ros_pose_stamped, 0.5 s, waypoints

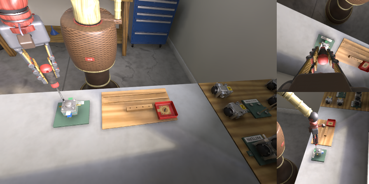R 592 -57 252, 1 1 -100, -49 87 0, 30. Camera 952 172 601, -61 17 -77, 12 98 13
pose: {position: {x: 0.5916, y: -0.0572, z: 0.2517}, orientation: {x: -0.254, y: 0.967, z: 0.002, w: 0.005}}
gripper: {position: 0.0304}

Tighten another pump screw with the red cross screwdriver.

pose: {position: {x: 0.5927, y: -0.0577, z: 0.2553}, orientation: {x: -0.717, y: 0.697, z: 0.004, w: 0.002}}
gripper: {position: 0.0215}
